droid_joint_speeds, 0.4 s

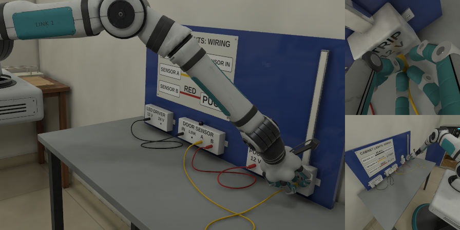R joints 45 72 62 72 31 77, 712 -475 867, 71 -1 -71, -70 2 -71, 9, tips 0 -10 144, 27 -9 147, 9 11 146, -8 11 146, -27 -9 147. Torso joints 752. Base. Camera -113 -912 1301, 62 73 -29, 77 -64 5

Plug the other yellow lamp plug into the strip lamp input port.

[0.00, 0.02, -0.04, -0.03, 0.00, 0.04, 1.00, 0.000, 0.000, 0.000, 0.000, 0.000, 0.000, 0.000, 0.000, 0.000, 0.000, 0.000, 0.000, 0.000, 0.000, 0.000, 0.000, 0.000, 0.000, 0.000]
